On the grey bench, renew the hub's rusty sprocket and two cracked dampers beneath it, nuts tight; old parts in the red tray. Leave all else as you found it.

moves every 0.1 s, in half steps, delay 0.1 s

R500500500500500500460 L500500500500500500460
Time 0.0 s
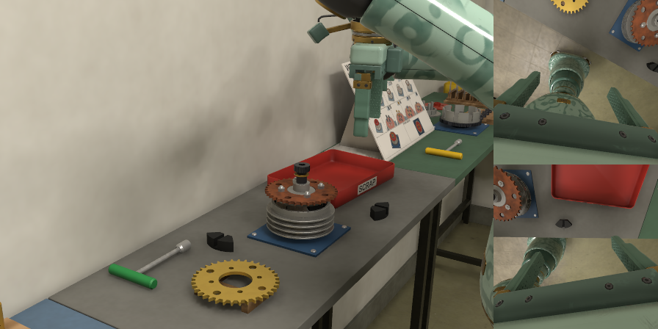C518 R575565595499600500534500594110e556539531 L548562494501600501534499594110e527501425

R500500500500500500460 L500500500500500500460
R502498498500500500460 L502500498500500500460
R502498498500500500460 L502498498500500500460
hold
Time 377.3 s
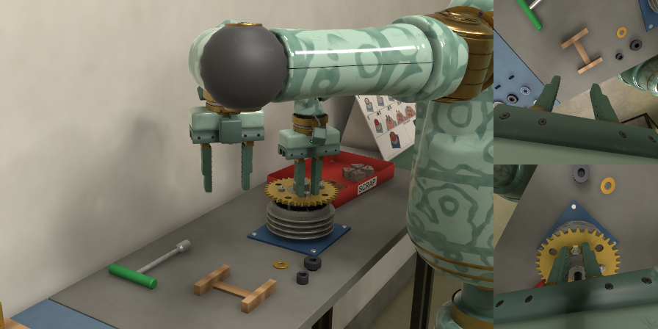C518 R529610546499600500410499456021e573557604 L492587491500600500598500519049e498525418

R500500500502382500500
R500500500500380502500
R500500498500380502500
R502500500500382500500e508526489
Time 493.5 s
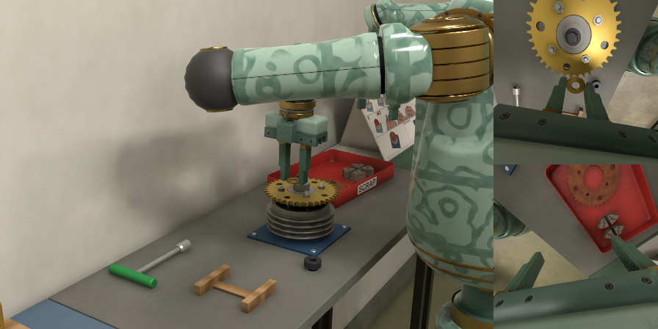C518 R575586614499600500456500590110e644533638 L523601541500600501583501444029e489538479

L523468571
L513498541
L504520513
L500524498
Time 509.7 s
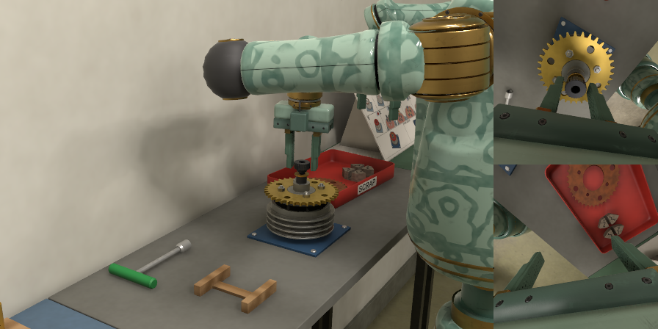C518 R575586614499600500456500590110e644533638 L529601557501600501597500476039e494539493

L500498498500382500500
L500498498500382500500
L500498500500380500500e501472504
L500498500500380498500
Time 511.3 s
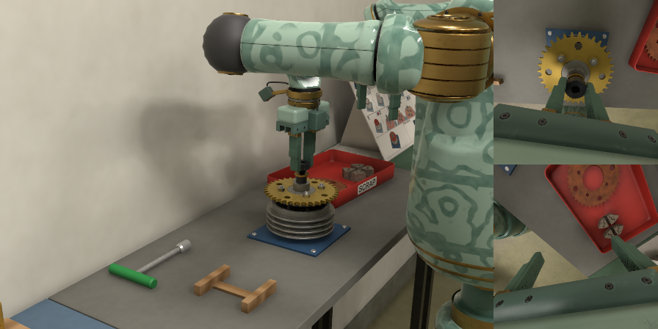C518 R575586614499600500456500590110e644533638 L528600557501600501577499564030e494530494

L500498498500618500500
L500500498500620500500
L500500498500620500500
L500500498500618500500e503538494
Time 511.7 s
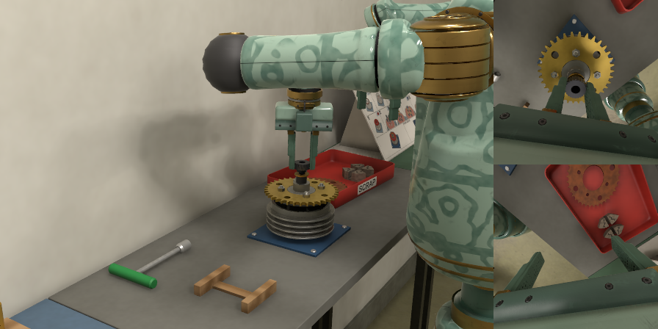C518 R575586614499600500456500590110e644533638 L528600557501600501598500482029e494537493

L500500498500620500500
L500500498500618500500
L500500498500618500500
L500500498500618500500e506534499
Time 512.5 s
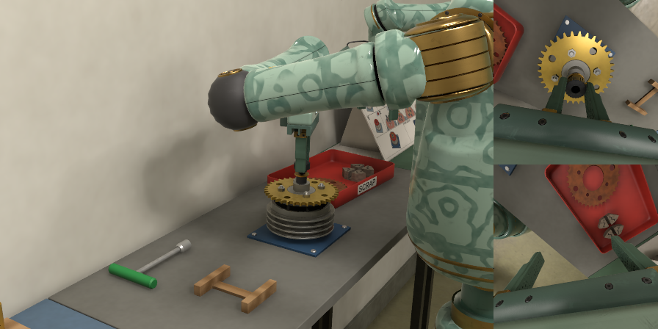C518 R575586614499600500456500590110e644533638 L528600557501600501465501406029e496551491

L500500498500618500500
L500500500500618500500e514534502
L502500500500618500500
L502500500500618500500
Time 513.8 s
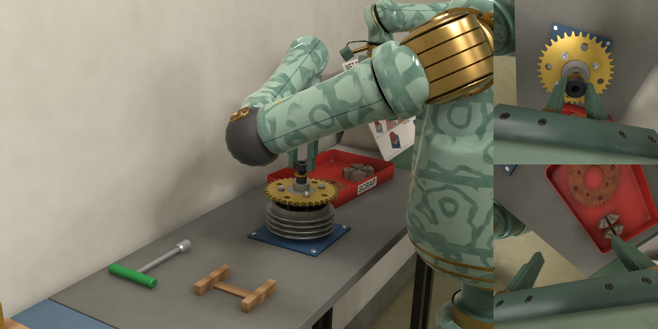C518 R575586614499600500456500590110e644533638 L528601557501600501415500553038e502565492

hold
L500500498500482500500
L500500498500438500500e492488497
L500498498500400500500
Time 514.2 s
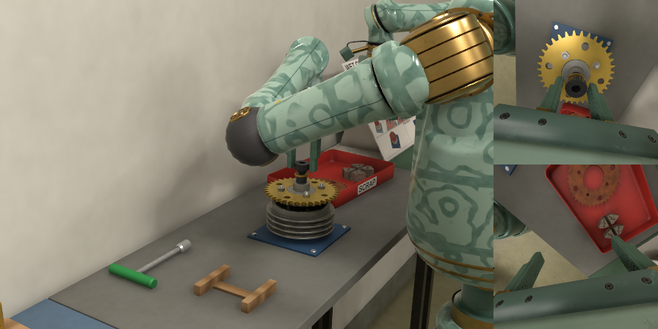C518 R575586614499600500456500590110e644533638 L528601557501600500413501549039e502565492

L500498500500382500500
L500498500500380500500e484470499
L500498500500380500500
L500498498500382500500
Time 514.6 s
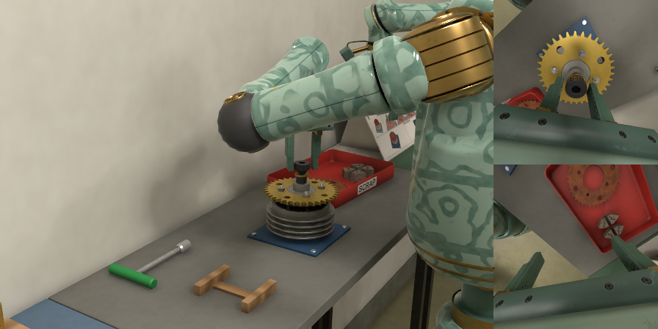C518 R575586614499600500456500590110e644533638 L528601557501600501404501472039e499559491

L500498498500382502500e488468500
L500500498500382500500
L500500500500380500500
L498498500500380500500
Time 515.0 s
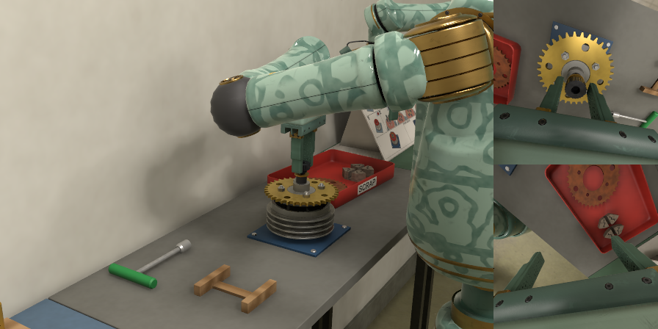C518 R575586614499600500456500590110e644533638 L529601557501600501459501409039e496552491

L500498500500380500500e493470503
L500498498500382500500
L502498498500382500500
L500498500500382500500
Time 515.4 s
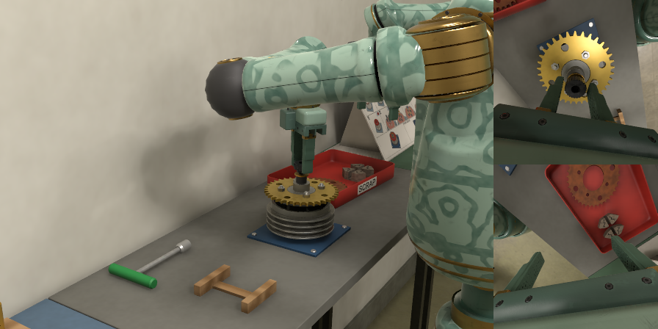C518 R575586614499600500456500590110e644533638 L528601557501600501534501406039e495545492

L500498500500382500500e497474504
L500498500500382500500
L502500498500382500500
L500498500500380500500
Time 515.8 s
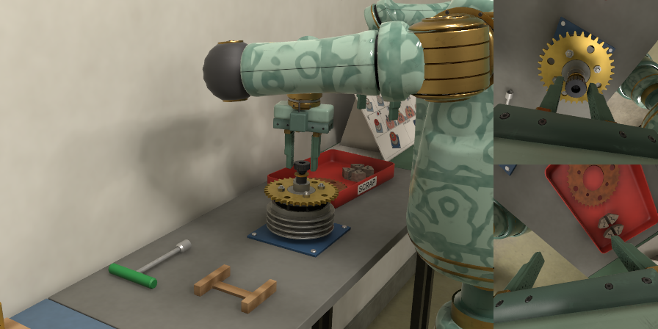C518 R575586614499600500456500590110e644533638 L528601557501600501597500475039e494539493

L500498500500380500500
L500498500500380500500
L500498498500382500500e501472504
L500498498500382498500
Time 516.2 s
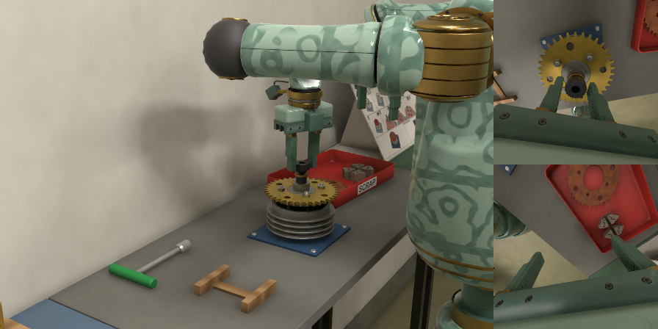C518 R575586614499600500456500590110e644533638 L528601557500600501581499559039e494531494

L502500498500382500500
L500498500500400500485
L500498500502444500500
hold
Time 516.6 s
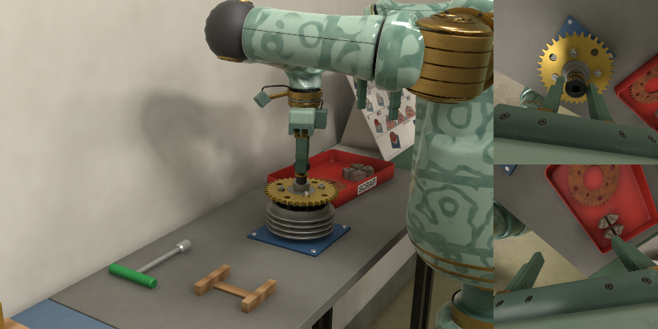C518 R575586614499600500456500590110e644533638 L528601557501600500512500599030e495524496

hold
L500498500500518500494
L500498500500564500500
L500500498500602500500
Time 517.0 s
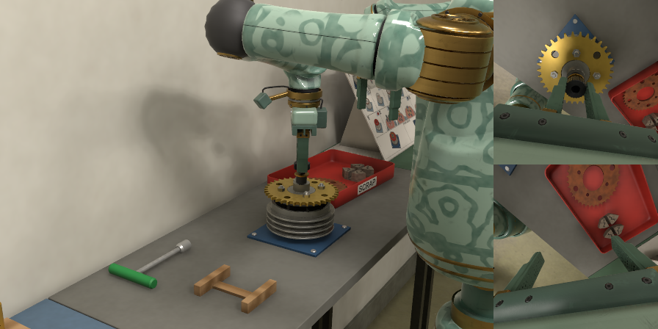C518 R575586614499600500456500590110e644533638 L528601557501600501508499600029e495524495

L500500498500616500500e494540489
L500500498500618500500
L500500498500618500500
L500500498500620500500
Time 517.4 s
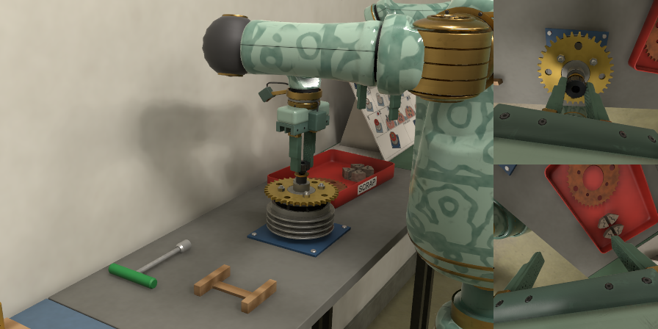C518 R575586614499600500456500590110e644533638 L528601557501600501577499564029e494531494

L500500498500620500500
L500500498500620500500
L500500498500618500500e503538496
L500500498500618500500
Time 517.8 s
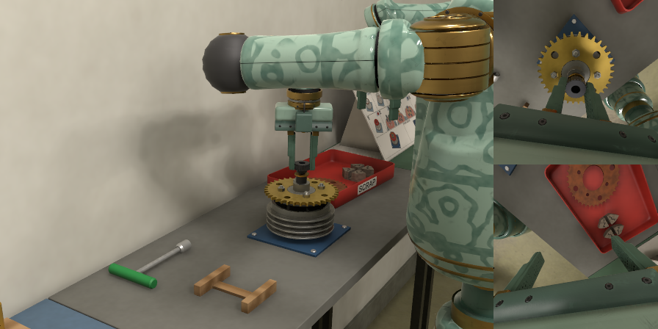C518 R575586614499600500456500590110e644533638 L528601557501600501598499482029e494538493

L500500498500620500500
L500500498500620500500
L500500498500618500500
L500500498500618500500e509536497
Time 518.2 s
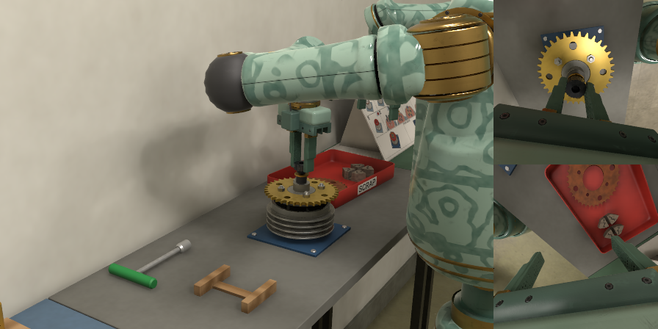C518 R575586614499600500456500590110e644533638 L528601557501600501549500413029e494545492

L500500498500620500500
L500500498500620500500
L500500498500620500500
L500500498500618500500e512536500
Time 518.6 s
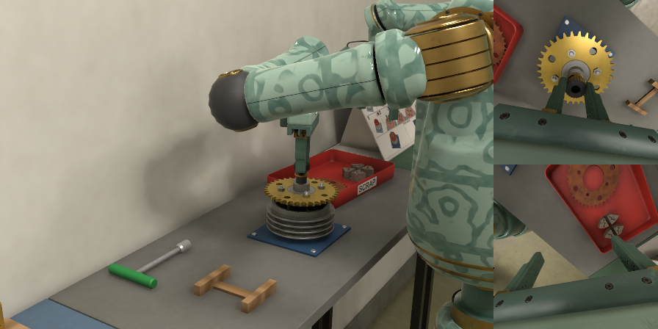C518 R575586614499600500456500590110e644533638 L528601557501600501475501403029e496552491

L500500500500618500500
L500500500500618500500
L502500500500620500500e516534501
L502500500500620500500
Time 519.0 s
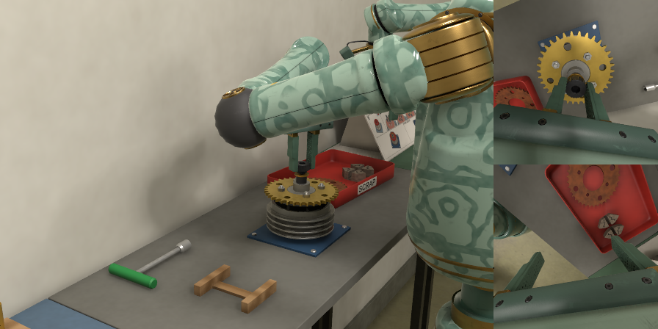C518 R575586614499600500456500590110e644533638 L528601557501600501406501466029e499558491

L502500500500620500500
L502500500500600500500e518530501
L502500500500556500500
hold
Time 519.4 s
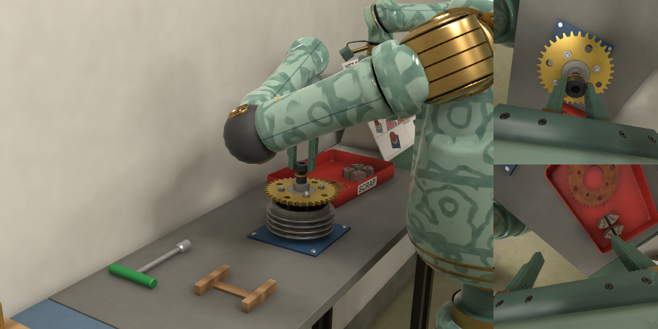C518 R575586614499600500456500590110e644533638 L528601557501600501412500547029e502565491

hold
L502500500500500500510
hold
hold
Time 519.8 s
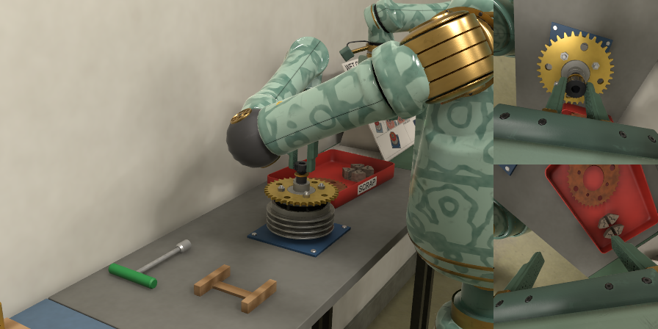C518 R575586614499600500456500590110e644533638 L528601557500600501415500553029e503566491

hold
L500500498500496500500
L500500498500460500500
L500498498500414500500
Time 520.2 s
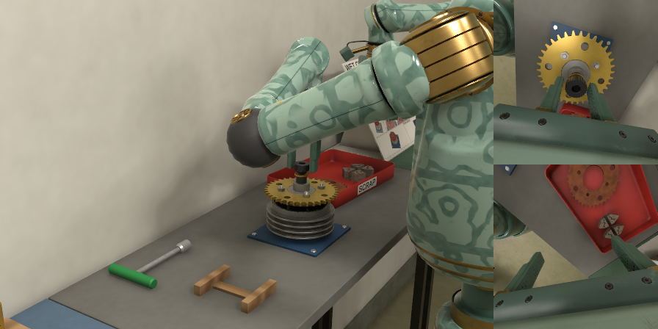C518 R575586614499600500456500590110e644533638 L528601557501600501415500553039e503566491

L500498500500388500500e482470499
L500498500500382500500
L500500498500382500500
L500498498500380500500e486470498
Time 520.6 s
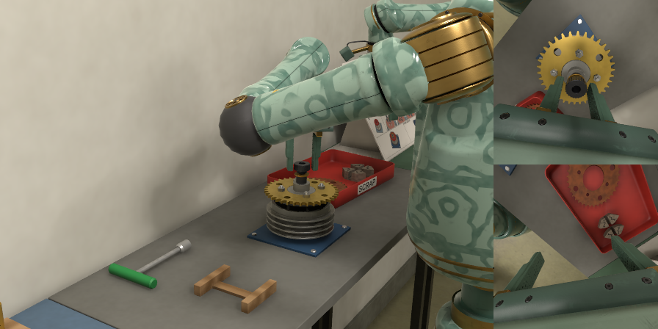C518 R575586614499600500456500590110e644533638 L528601557501600500401501483039e499560491

L500498498500380500500
L500498500500382500500
L500498500500382500500
L500498500500382500500e492472501
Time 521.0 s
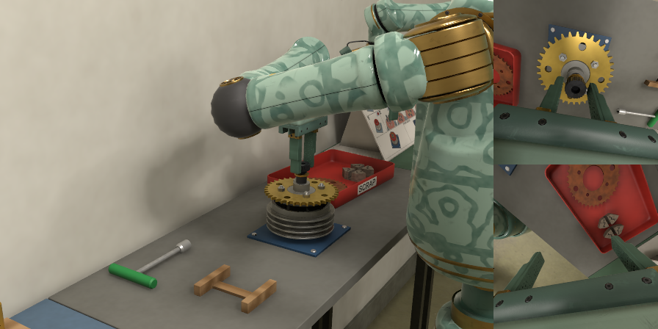C518 R575586614499600500456500590110e644533638 L528601557501600501450501413039e496553491

L500498500500382500500
L500500498500382500500
L500500498500382500500
L500498500500380500500e495472503
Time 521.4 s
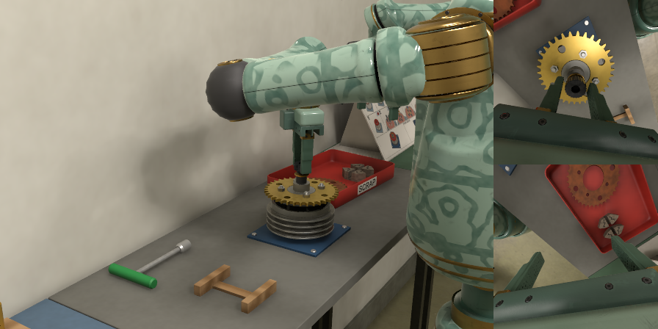C518 R575586614499600500456500590110e644533638 L528601557501600501534500406039e495546492

L500498500500382500500
L502498500500382500500
L502498498500382500500
L500498498500382500500e499470504
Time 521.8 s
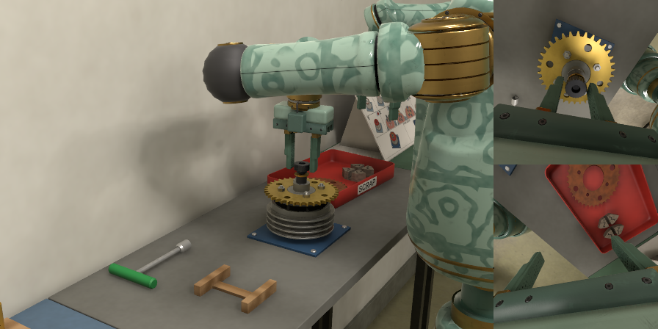C518 R575586614499600500456500590110e644533638 L528601557501600501594500465039e494539493

L500500500500382500500
L500500500500380500500
L500498500500380500500
L500498500500380500500
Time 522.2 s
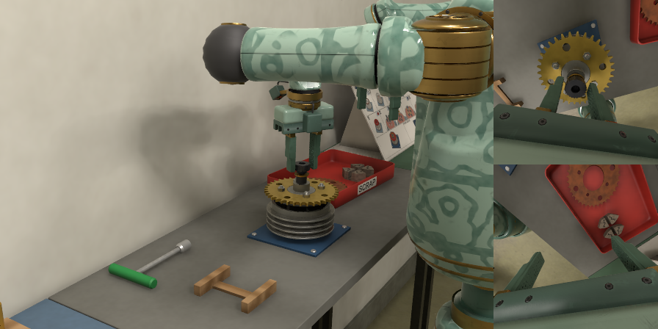C518 R575586614499600500456500590110e644533638 L528601557501600501587499549039e494532494

L500498498500382500500e503472507
L500498498500384500485
L500498498500420498500
L500498500502468500500
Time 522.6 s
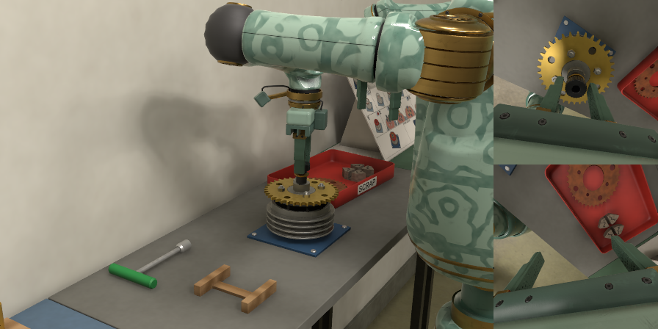C518 R575586614499600500456500590110e644533638 L528601557501600500518500598031e495526495

hold
L500498500500502500500
L500498500500540500494
L500498500500586500500
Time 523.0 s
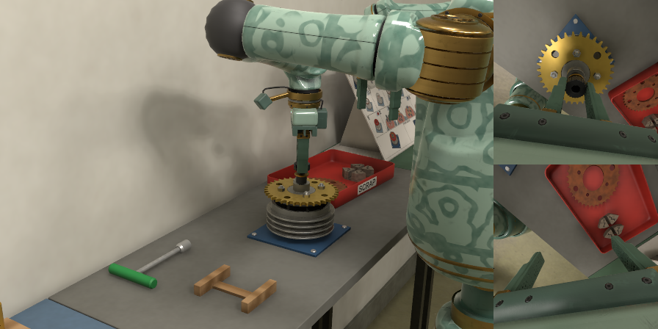C518 R575586614499600500456500590110e644533638 L528601557501600501504499600030e495524496

L500498498500612500500
L500500498500618500500
L500500498500620500500
L500500498500620500500e497540491
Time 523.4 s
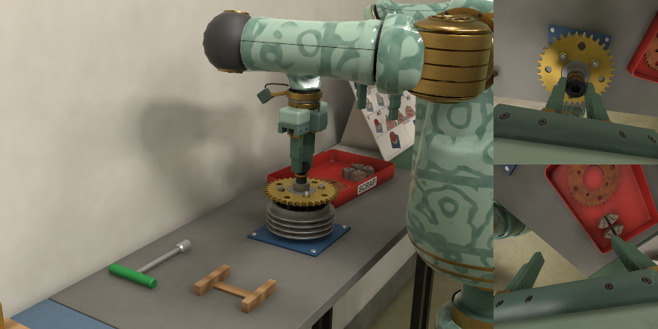C518 R575586614499600500456500590110e644533638 L528601557501600501570499572030e494530494

L500500498500620500500
L500500498500618500500
L500500498500618500500
L500500498500620500500
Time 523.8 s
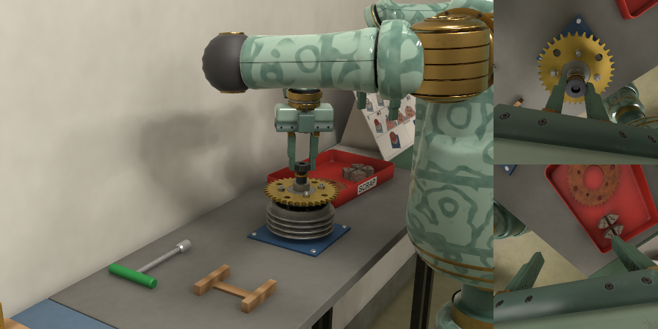C518 R575586614499600500456500590110e644533638 L528601557501600501600499493030e494537493

L500500498500618500500e505536497
L500500498500618500500
L500500498500620500500
L500500498500620500500
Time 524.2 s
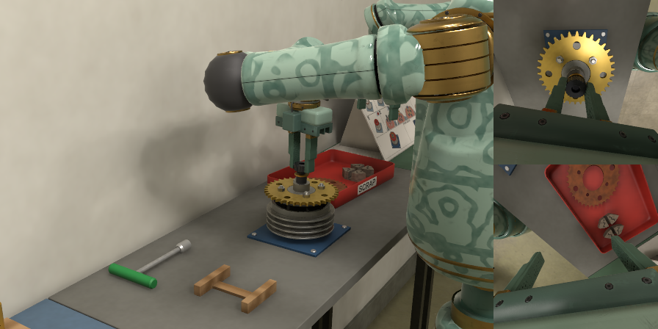C518 R575586614499600500456500590110e644533638 L528601557501600501559500419030e494544492

L500500498500620500500e509534497
L500500498500618500500
L502500498500618500500
L502500498500620500500e512534500
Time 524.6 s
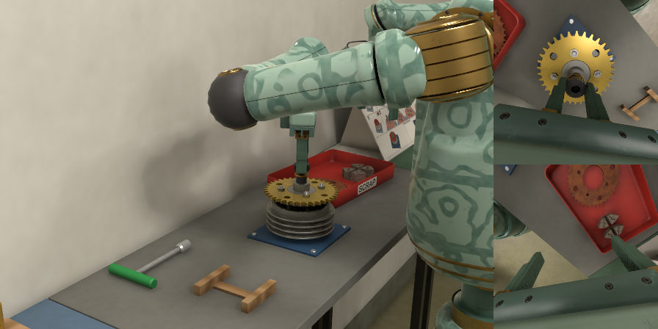C518 R575586614499600500456500590110e644533638 L528601557501600501486501401030e496551491

L502500498500618500500
L502500498500618500500
L502500498500620500500e516534501
L502500498500620500500
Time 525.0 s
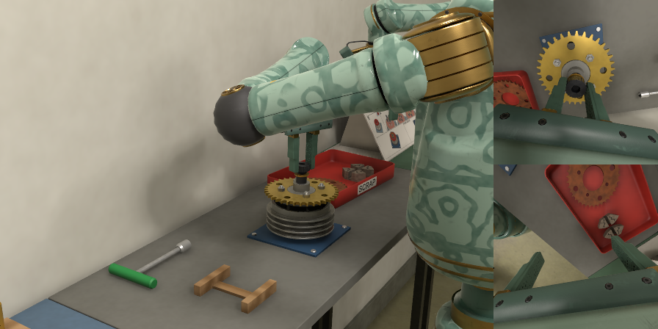C518 R575586614499600500456500590110e644533638 L528601557501600501410501456030e498557491

L502500498500620500500
L502500498500616500500e518534503
L502500498500578500500
L502500498500532500500
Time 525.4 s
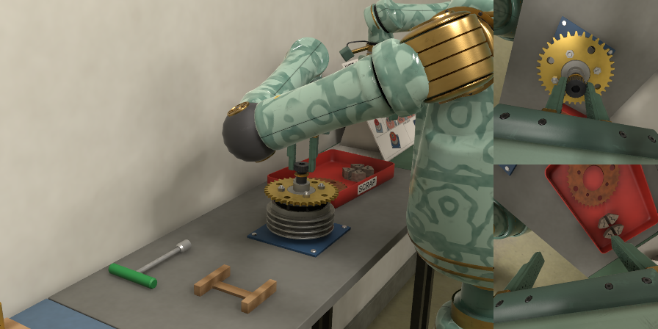C518 R575586614499600500456500590110e644533638 L528601557501600501405500531030e502565491

hold
hold
L502500498500500500510
L502500498500500500509
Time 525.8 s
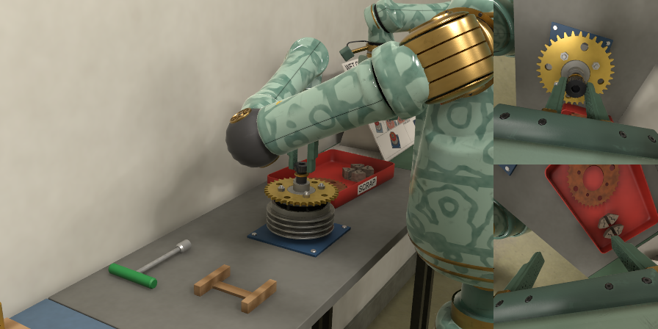C518 R575586614499600500456500590110e644533638 L528601557501600501415500553030e502566491

hold
hold
L500500500500496500500
L500500500500464500500
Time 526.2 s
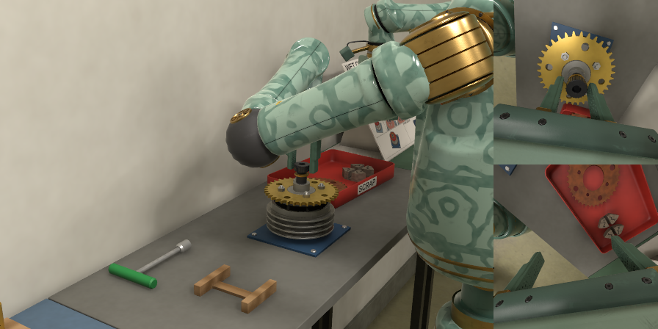C518 R575586614499600500456500590110e644533638 L528601557501600501415500553039e502566491

L500498500500422500500
L498498500500398500500e486474498
L500498498500390500500
L500498498500390500500
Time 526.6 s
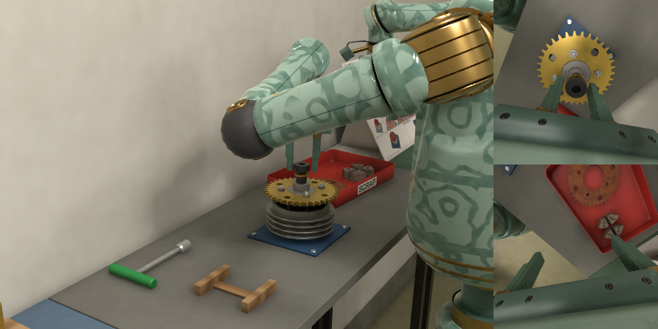C518 R575586614499600500456500590110e644533638 L528601557501600501400501509039e500562491

L500498500500390500500e486472500
L500498500500390500500
L500500500500390500500
L500498500500392500500e492472501
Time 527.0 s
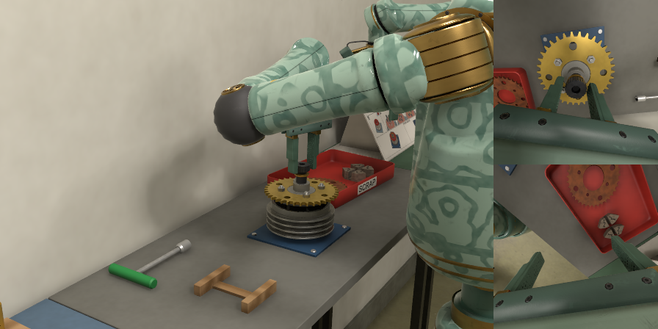C518 R575586614499600500456500590110e644533638 L528601557501600501425501434039e497556491

L500498498500392500500
L500498498500390500500
L500500500500390500500
L500498500500390500500e495476503
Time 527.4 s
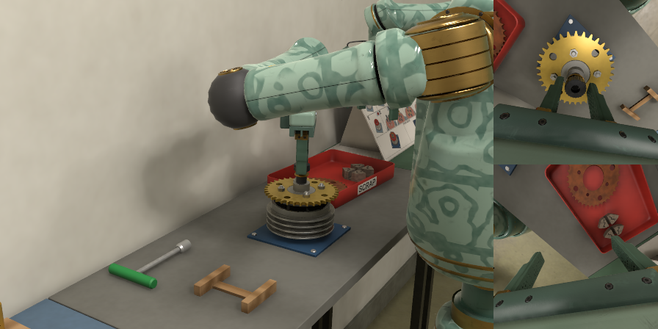C518 R575586614499600500456500590110e644533638 L528601557501600501495501400039e495549491

L500498500500390500500
L502500498500390500500
L502498498500390500500
L502498500500390500500
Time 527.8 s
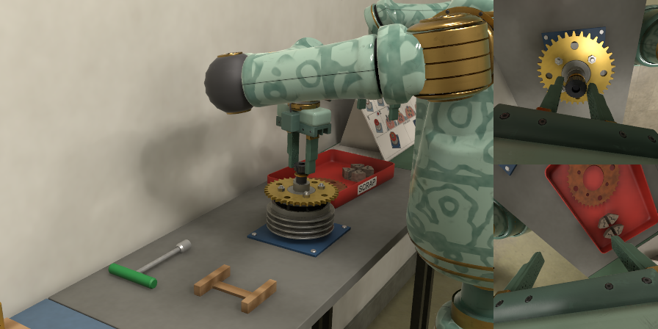C518 R575586614499600500456500590110e644533638 L528601557501600501569500428039e494543492

L500498500500390500500e497476504
L500498500500392500500
L500498498500392500500
L500498500500390500500
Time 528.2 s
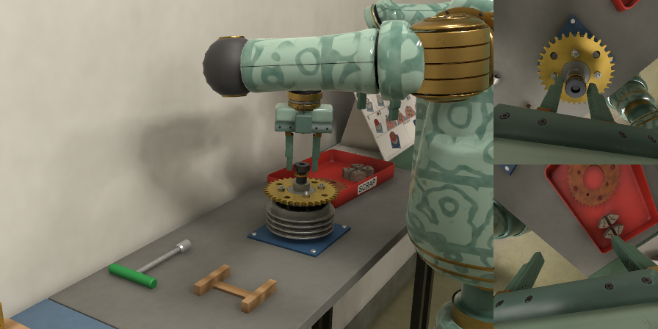C518 R575586614499600500456500590110e644533638 L528601557501600501600499499039e494537493

L500500498500390500500
L500500500500390500500
L500498500500390498500
L500498500500390500500e502474502
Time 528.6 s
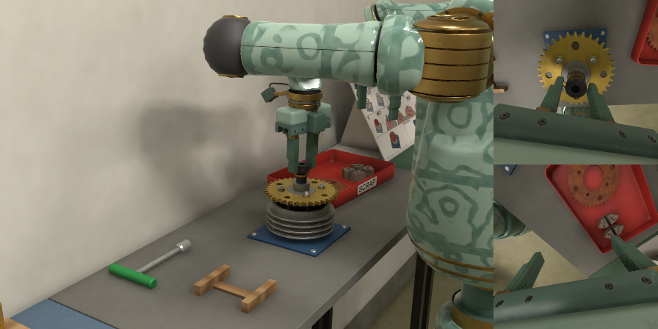C518 R575586614499600500456500590110e644533638 L528601557500600501577499564039e494530494

L500498498500394500500
L502498498500426500500
hold
L500500500
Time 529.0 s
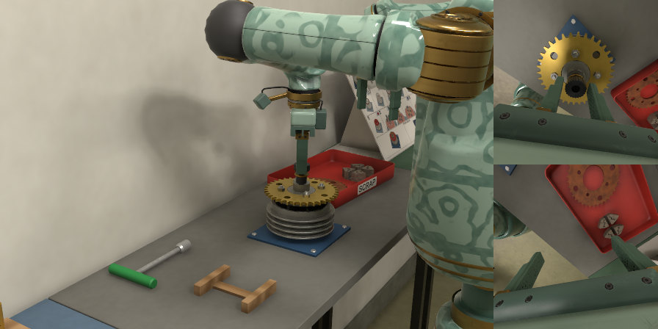C518 R575586614499600500456500590110e644533638 L528601557501600500506499600039e495525495

L500500500500500500461
hold
hold
hold
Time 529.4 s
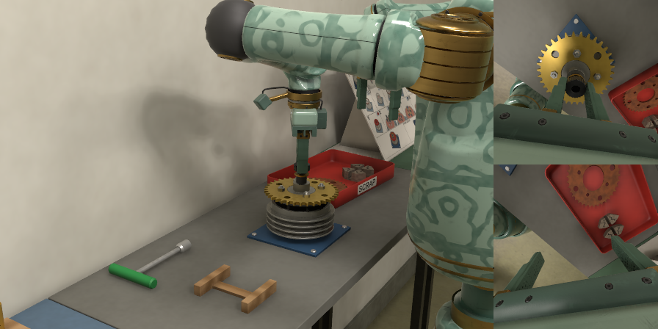C518 R575586614499600500456500590110e644533638 L528601557501600500504500600029e495524496

L500500500502504500500
L500500498502538500500
L500500498500582500500
L500500498500606500500
L500500498500612500500
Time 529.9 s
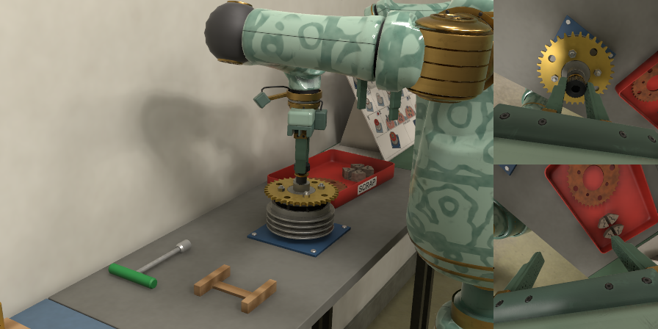C518 R575586614499600500456500590110e644533638 L528601557501600500532499595029e494527495

L500500498500614500500e495538491
L500500498500614500500
L500500498500612500500
L500500498500614500500
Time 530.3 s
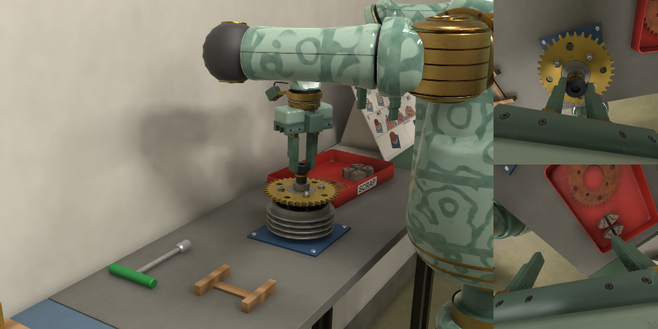C518 R575587614499600500456500590110e644533638 L528601557501600501587499550029e494534494

L500500498500614500500
L500500498500612500500
L500500498500614500500e505536497
L500500498498614500500
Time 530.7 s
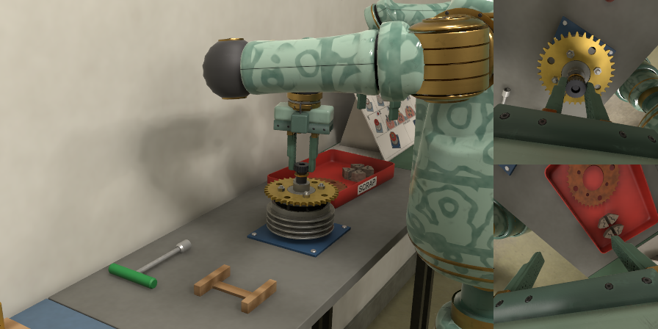C518 R575586614499600500456500590110e644533638 L528601557500600501595500470029e494540493

L500500498498612500500
L500500498498614500500
L500500498498614500500
L500500498498612500500e509536497
